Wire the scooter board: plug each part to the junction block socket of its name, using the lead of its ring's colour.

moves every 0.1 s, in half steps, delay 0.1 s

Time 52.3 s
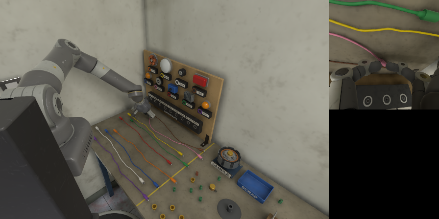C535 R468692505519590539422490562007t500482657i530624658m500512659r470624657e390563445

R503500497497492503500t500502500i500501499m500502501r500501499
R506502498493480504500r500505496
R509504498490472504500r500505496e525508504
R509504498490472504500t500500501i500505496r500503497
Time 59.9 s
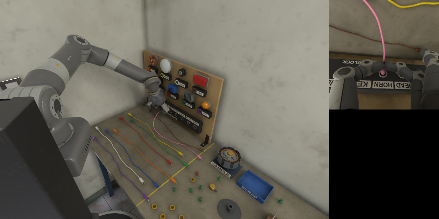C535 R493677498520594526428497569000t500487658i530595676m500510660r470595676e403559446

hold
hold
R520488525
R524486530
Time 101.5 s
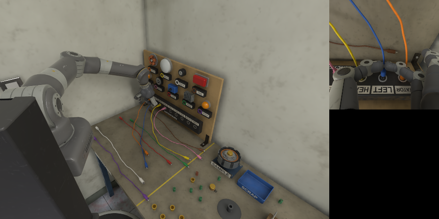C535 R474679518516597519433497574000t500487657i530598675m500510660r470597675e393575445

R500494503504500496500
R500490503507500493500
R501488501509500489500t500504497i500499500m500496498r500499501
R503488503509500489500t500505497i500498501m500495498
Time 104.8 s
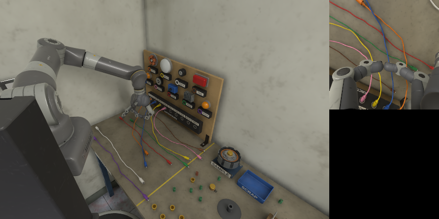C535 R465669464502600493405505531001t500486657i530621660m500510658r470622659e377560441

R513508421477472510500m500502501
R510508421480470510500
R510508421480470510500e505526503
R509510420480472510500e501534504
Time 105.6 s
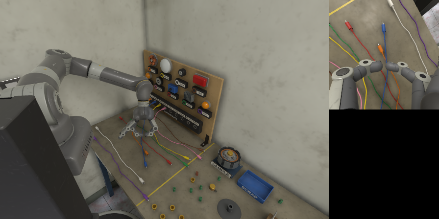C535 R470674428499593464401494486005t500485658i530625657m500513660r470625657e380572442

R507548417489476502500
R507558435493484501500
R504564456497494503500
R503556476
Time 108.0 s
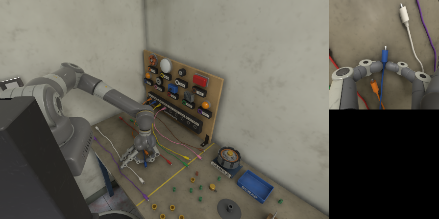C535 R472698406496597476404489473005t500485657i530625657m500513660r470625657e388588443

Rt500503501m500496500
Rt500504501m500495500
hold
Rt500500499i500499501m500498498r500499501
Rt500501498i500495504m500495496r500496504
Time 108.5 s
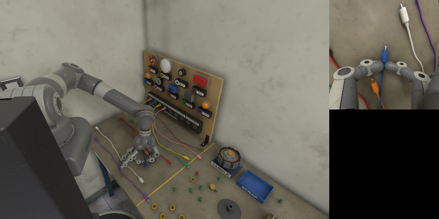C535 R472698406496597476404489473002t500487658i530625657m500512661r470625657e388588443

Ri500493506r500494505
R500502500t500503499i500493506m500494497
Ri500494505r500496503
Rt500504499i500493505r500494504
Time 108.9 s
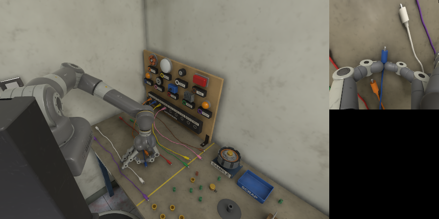C535 R472698406496597476404489473001t500487657i530618662m500510659r470619662e388588443

R500498500i500493505m500494498r500493505
R500484503t500504498i500493505m500493497r500492506
R497464508499498499500i500492505m500492496r500492505
R493444525496498498500i500492505m500494496r500492505
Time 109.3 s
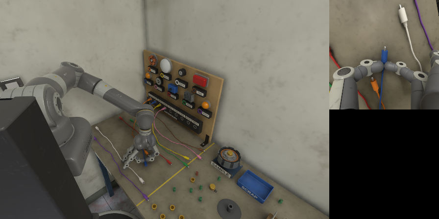C535 R472696406496597476404489473000t500487657i530610668m500510660r470612667e388587443

R489432547492496499500t500503498i500493504m500495497r500492505e462460496
R485434567487488498500i500493504m500494496r500492505e447472488
R481444581482480495500t500504498i500493503m500492496r500492504
R479454585481472493500t500505497i500494503m500491495
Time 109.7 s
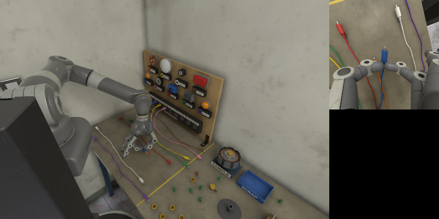C535 R469682418500595469406489467000t500487657i530602673m500510660r470602673e380579442

R481464581483468493500t500506497i500495502m500490495r500496502
R484472576486466493500i500497502m500489494r500497502e450514477
R483476571486466493500t500507496i500497501r500497501
R483478571486464496500t500506496m500490494r500497501
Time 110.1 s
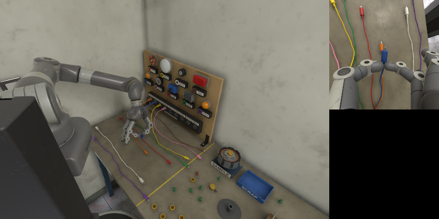C535 R465674435514590459416489447000t500487658i530596676m500510660r470597676e367579437

R483480571487464498500t500507496m500489493
R484480570490464498500
R484482570494464500500
R483482571496462501500e482508489
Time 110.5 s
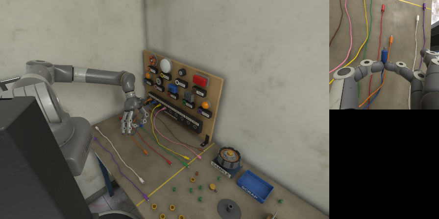C535 R461669451527586457434484427000t500487658i530594676m500510660r470594676e361581434

R483482571497462503500e482506489
R482482570500462503500e484500490
R483482568504464504500e484496490
R482484567508464506500
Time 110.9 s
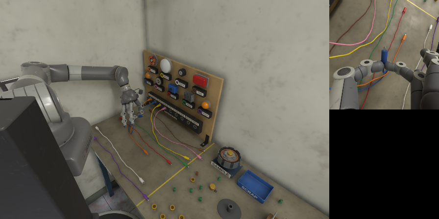C535 R458665467537586465458482411000t500487658i530594676m500510660r470594676e358581432

R482484564511464506500
R482484561514466507500
R484484557514466507500
R484484554517466507500
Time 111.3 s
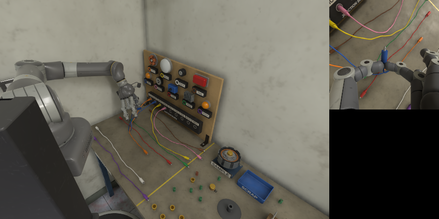C535 R454662481540590482484488402000t500487658i530594676m500510660r470594676e354579430

R484484551519468507500e481488487
R486486550522470507500
R486488547522470507500
R487488546522470507500
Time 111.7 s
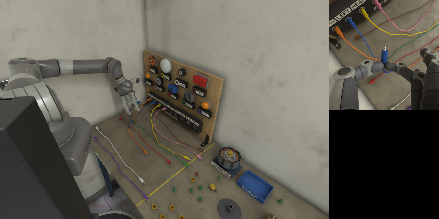C535 R450658493536593505509502400000t500487658i530594676m500510660r470594676e351576428

R487488546524470506500
R489488545525470507500
R489488545525472507500
R490488543525472507500
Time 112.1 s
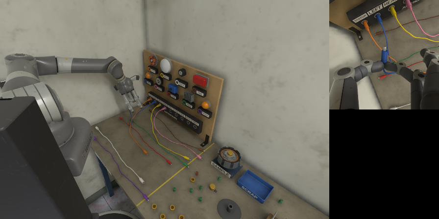C535 R447656504528592529530520407000t500487658i530594676m500510660r470594676e350571427

R493490543524472506500e511500509
R494488548527472506500e518506514
R495488558527472506500
R500486572527474506500
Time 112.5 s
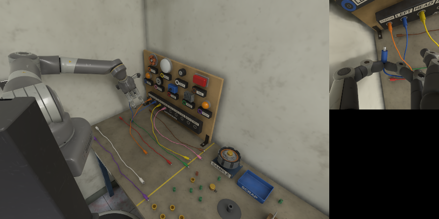C535 R444653517514584553550540423000t500487658i530594676m500510660r470594676e354570430

R508488584525478504500
R522492585521486503500
R531496577514494501500
R532498557
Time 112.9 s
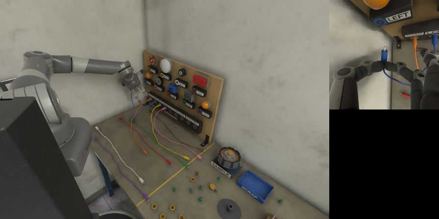C535 R447650534506576565557551435000t500487658i530594676m500510660r470594676e362571435

R527502537e535518515
R516502518
Rt500506497m500491495
Rt500504498i500499501m500494497r500499500
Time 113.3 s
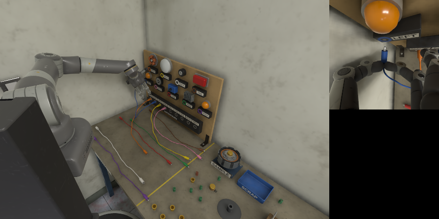C535 R452651541505575566557552436000t500487658i530594676m500510660r470594676e371574439

Rt500503498i500501500m500495497r500501500
Ri500502499r500502499
Rr500503499
R505498503503502500500i500502499
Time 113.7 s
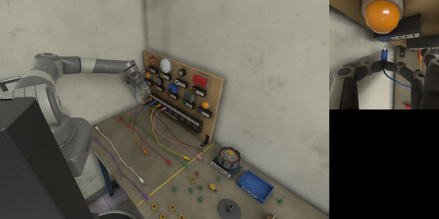C535 R452651541506575566557552436000t500487658i530595676m500510660r470595676e370574439

R511498509
R512500511
R509500508
R507498505
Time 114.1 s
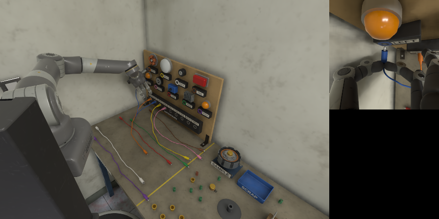C535 R454650542506574567556553437000t500487658i530597675m500510660r470597675e372575439

R504498504
R504500504
R503500503
R504496499
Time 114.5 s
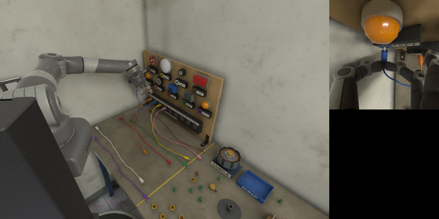C535 R455650543506574567556553437000t500487658i530597675m500510660r470597675e374575440

R504492496t500504498m500494497
R506490495i500499501m500493496r500499500
R505488493t500505497i500498501m500492495
R507486493t500506496m500491494r500498501
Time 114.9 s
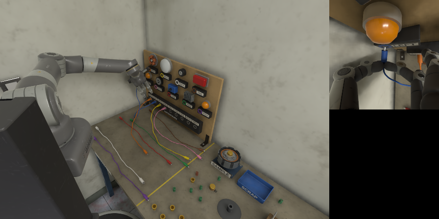C535 R455649542506574567556553437000t500487658i530597676m500510660r470596675e373574440

R509484495t500507496m500489494
R510486496m500489493
R510486496
R514490501
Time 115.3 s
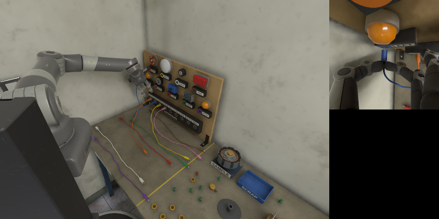C535 R456647541506574567556553437000t500487658i530595676m500510660r470595676e373573440

R515494505
R515498508
R519498510
R521498511
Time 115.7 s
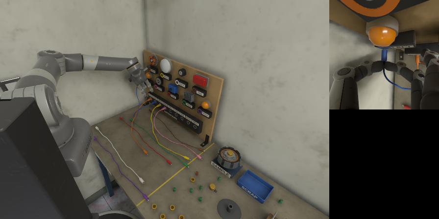C535 R456646541505574567557553437000t500487658i530595676m500511660r470595676e374572440

R523498511
R526498514
R523498511
hold
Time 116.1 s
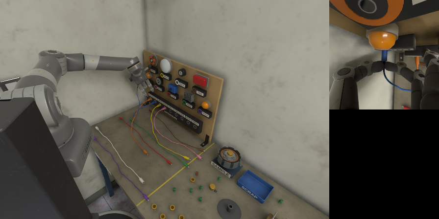C535 R457646542505574567557553437001t500487657i530595676m500511660r470595676e376572441

R523500511
R525500510
hold
Rt500505498m500491496
R518500505t500502499m500497499
R509500498t500499500m500501500
R493498483t500498500m500502500
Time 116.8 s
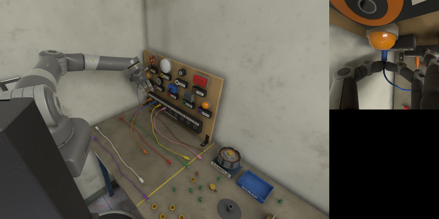C535 R457646542505574567557553437001t500487657i530595676m500511659r470595676e375572441

R475494463499504501500t500497500m500504500
R460494437497506500500
R455496422497510497500t500498500i500513493m500503500r500514493e417494461
R471500410495518497500i500520489r500517491e419500457
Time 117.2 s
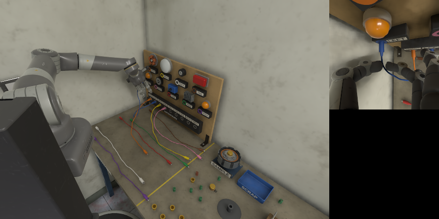C535 R454645534508574567554553435006t500484657i530595676m500514659r470595676e367569437

R496504402490524495500t500500501i500528482m500500501r500528481
R519510406488530492500t500503500i500518487m500497499r500518487
R531512414486534491500t500501501i500511491m500499501r500513489
R537510424485534492500t500503499i500503497m500497498r500504497
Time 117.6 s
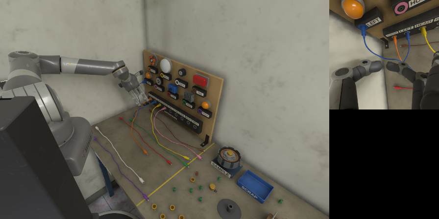C535 R452646514522577560544547424008t500484658i530621660m500514660r470619661e351570428

R543510430483534493500t500500501i500505496m500500501r500503498
R545512436483534493500t500499500i500505496e492508494
R546514438483534493500e499516499
R549514435481534493500t500499500i500501499r500501499
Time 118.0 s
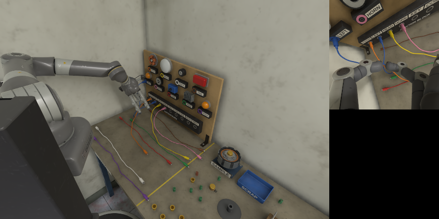C535 R461648498539581544525536410005t500485658i530624658m500513660r470624657e348570425

R554514434482534495500
R559516431482532495500i500501499
R565518426480530496500
R567518425482526497500e538524525
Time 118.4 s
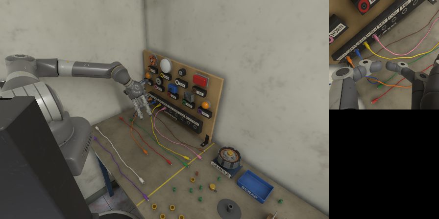C535 R475652481551584519501521402006t500484658i530623658m500513660r470623658e353573429

R568520426484520500500e546524528
R567520425484514503500e551514530
R567520422486510502500e551514527
R567520422487502503500e552516526
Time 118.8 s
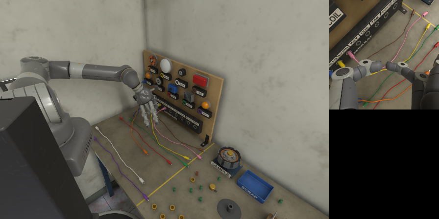C535 R488656466552585503488511401006t500484658i530623658m500513660r470623658e360576434

R566522423488496505500
R566522423488492505500
R566522423490488506500
R566526423491486505500e571524520
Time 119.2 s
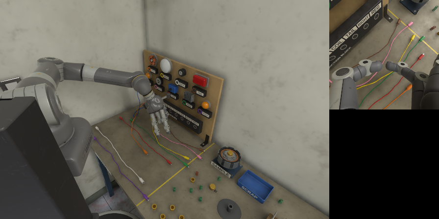C535 R503661448550587495489501401006t500484658i530623658m500513660r470623658e373579440

R567528425491484505500e573534516
R567528428491482505500
R568530429491480505500
R568536432493480504500
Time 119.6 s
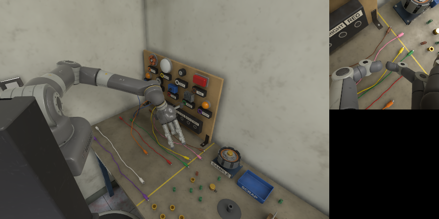C535 R520668430546589495504493400006t500484658i530623658m500513660r470623658e395587444

R569540436496482504500t500496500m500504500
R570548443497482503500t500488500m500513500
R570554452499484501500t500482502m500518500e587552484
R563560468501488501500e573550480
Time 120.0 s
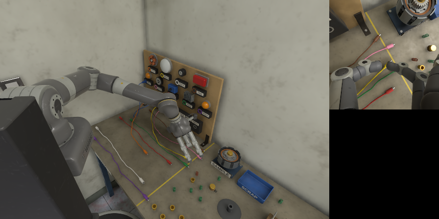C535 R534676418544590498517489402013t500481658i530623658m500517660r470623658e410593444

R553560488503492500500
R537550502
R521534508t500498500
R508516509t500499499
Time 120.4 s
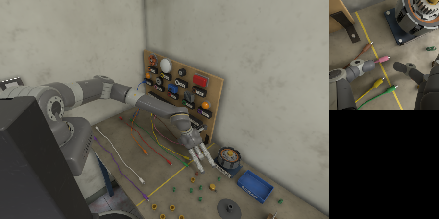C535 R546689414543591501524490403041t500467659i530623658m500531660r470623658e424602440

hold
R500500500t500500499
hold
hold
Re508480506
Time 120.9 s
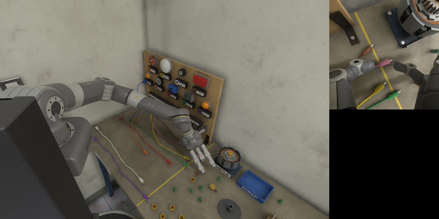C535 R547691415543590501524490403042t500466658i530623658m500532660r470623658e425604439

Re516458512
Re523450511
Re522448510
Re525448507
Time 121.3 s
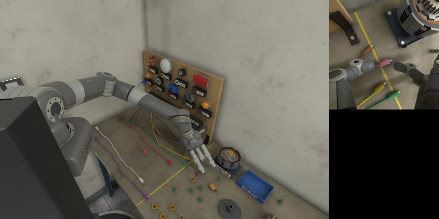C535 R547691415543590501524490403043t500466658i530623658m500532660r470623658e429594442

Re524450506
Re527450503
Re524460500
hold
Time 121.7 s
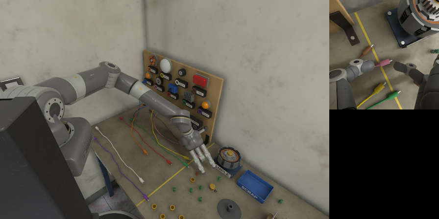C535 R547691415543590502524490403043t500466658i530623658m500532660r470623658e434583442

hold
hold
R500502500500498500500
R502512496499492501500
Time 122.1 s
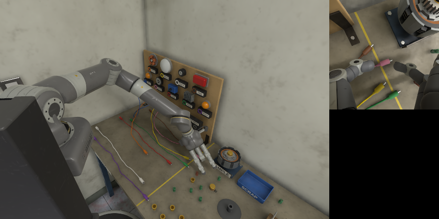C535 R547691415543590501524490403043t500466658i530623658m500532660r470623658e434583442

R503524495497486500500
R502528496
R499526499
R500514500
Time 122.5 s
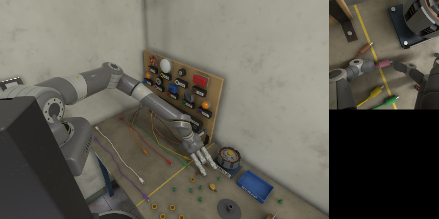C535 R547696414543590503530489405042t500466658i530623658m500532660r470623658e435587441

hold
R499504499
R499504499500500500500t500505501m500495500
Rt500512501m500488500
Rm500488500
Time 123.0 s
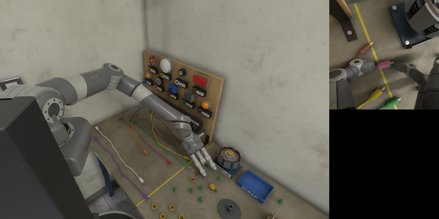C535 R547697414543590504530489405041t500467657i530623658m500531660r470623658e436588441

Rt500510500m500487500
Rt500508500m500503499
Rt500506500
Rt500496499i500501499m500496498r500501499
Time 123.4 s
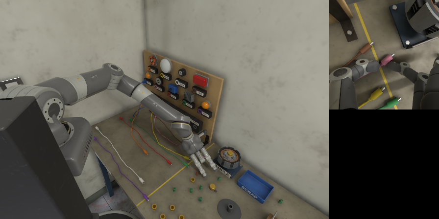C535 R547697414543590504530489405017t500478658i530623658m500519661r470623658e436588441

Rt500497498i500499501m500488497r500499501
Rt500499497i500495505m500483494r500494505
R500500500t500503498i500491507m500486495r500491507
Rt500502499i500491507m500493498r500491507
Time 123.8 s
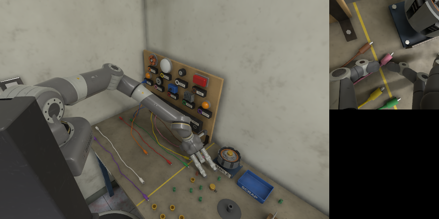C535 R547698414543590503530489405013t500478656i530621660m500514658r470622660e436588441

Rt500500501i500492506m500500502r500492506
Rt500501501i500492505m500500503r500492505
Rt500502501i500495503r500494504
Ri500498501m500498501r500496502
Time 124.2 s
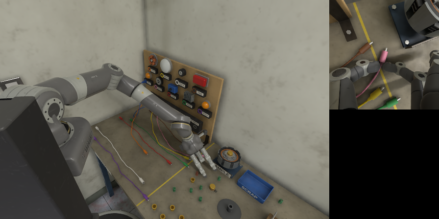C535 R547697414543590503530489405006t500479656i530611668m500509657r470614666e435588441

R500502503t500503500i500498501m500497500r500496503
R495500512i500499500m500496499
R487500525503500500500t500503499r500495503
R481500538t500503499i500498501m500496498r500497502
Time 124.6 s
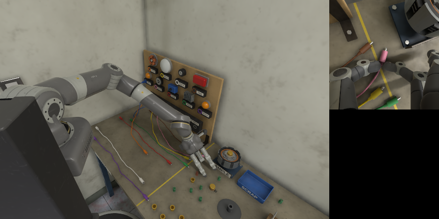C535 R547697415543590503530489405004t500481657i530607670m500508659r470612667e435588441

R476500545t500503501i500515489m500507502r500510492
R479504543m500508502r500512491
R487504528i500514490m500509503r500511491
Ri500508494m500506502r500508493
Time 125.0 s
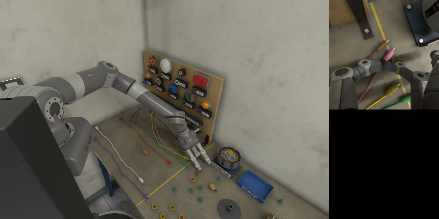C535 R542697424543590504530489405004t500484658i530618662m500511659r470621661e429586443

R500500503i500505496m500505502r500503497
Rr500504496
R500500500i500501499
hold
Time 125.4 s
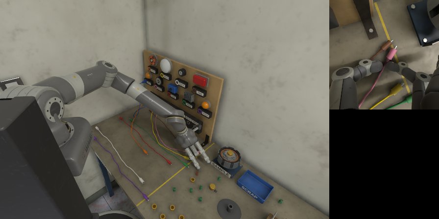C535 R541697425543590504530490405008t500484658i530624657m500515660r470622659e428586443

Rm500501501r500504496
Rt500493500m500507501
Rt500492500m500509500
Rm500510500
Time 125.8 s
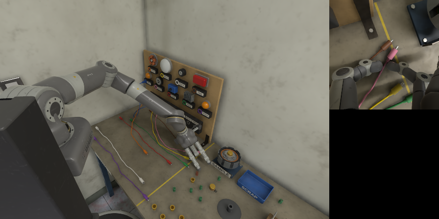C535 R541697425543590504530490405013t500482658i530625657m500519661r470622660e428586443

Rm500505500
Rm500499500
Rm500496499
R497496500
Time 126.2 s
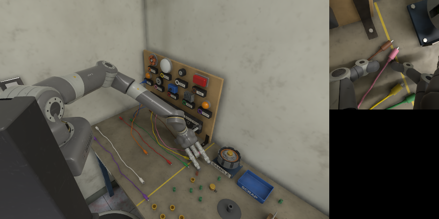C535 R541697425543590504530490405024t500477658i530625657m500524661r470622660e428586443

R493486498
R489476499m500499500
R486472499
R489474499
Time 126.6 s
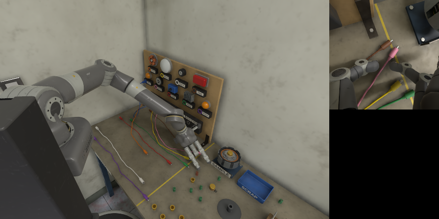C535 R540695425543590504530490405022t500476658i530625657m500522660r470622660e427584444

R494486500
hold
hold
hold
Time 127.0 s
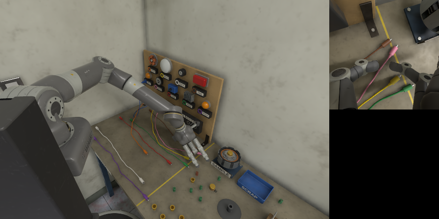C535 R538691425543590504530490405022t500476658i530625657m500522660r470622660e425581445

hold
Rt500505500m500495500r500503497
hold
Rm500495500
Rt500504500m500495500
